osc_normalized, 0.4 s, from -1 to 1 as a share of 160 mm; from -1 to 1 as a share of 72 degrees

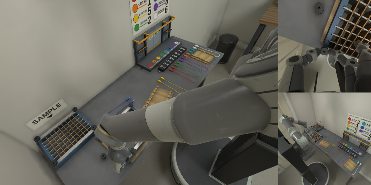R 376 476 869, 0 1 -100, 27 -96 -1, 19, tips 0 -23 175, 30 94 177, 0 20 177, -30 97 176. Base. Camera 165 565 1556, 43 -47 -77, -79 -61 -7

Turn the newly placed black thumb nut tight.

[-0.008, 0.004, -0.002, -0.001, 0.002, -0.559, 1.00, 0.000, -0.021, 0.014, 0.000, 0.013, -0.007, 0.000, 0.026, 0.022, 0.000, 0.001, -0.002, 0.000, 0.000, 0.000]
